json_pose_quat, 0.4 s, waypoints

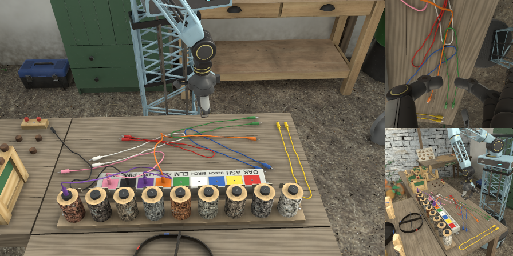R 481 7 925, -3 1 -100, -100 9 3, 22, tips 0 -24 158, 30 125 157, 0 22 160, -30 124 157. Camera 1418 -291 1751, -70 19 -69, 28 96 -1
{"arm": {"position": [0.481, 0.007, 0.925], "rotation": [0.008, 0.674, -0.739, -0.015], "gripper": 0.022, "thumb": [0.000, -0.024, 0.158], "index": [0.030, 0.125, 0.157], "middle": [0.000, 0.022, 0.160], "ring": [-0.030, 0.124, 0.157]}}

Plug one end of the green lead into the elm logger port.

{"arm": {"position": [0.466, 0.150, 0.909], "rotation": [-0.018, 0.646, -0.761, -0.049], "ring": [-0.030, 0.125, 0.156]}}
